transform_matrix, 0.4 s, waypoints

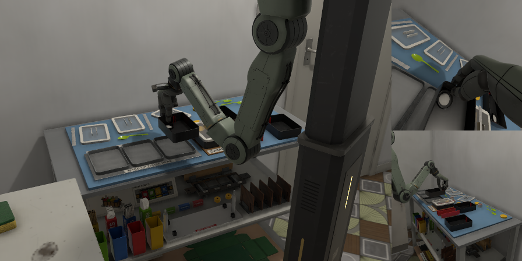R 570 -75 935, -1 -1 -100, 87 -49 0, 0, tips 19 47 149, 31 62 150, 8 65 149, -14 51 68. Base. Camera -414 986 1599, 55 -70 -45, -78 -62 1
matrix: 0.491 0.871 -0.011 0.570 0.871 -0.491 -0.012 -0.075 -0.016 -0.003 -1.000 0.935; gripper: 0.000; thumb: 0.019 0.047 0.149; index: 0.031 0.062 0.150; middle: 0.008 0.065 0.149; ring: -0.014 0.051 0.068
base: 0.000 0.000 0.000

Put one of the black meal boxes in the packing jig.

matrix: 0.451 0.892 -0.007 0.575 0.892 -0.451 -0.004 -0.060 -0.007 -0.005 -1.000 0.901; thumb: 0.021 0.062 0.143; index: 0.029 0.054 0.147; middle: 0.007 0.058 0.146
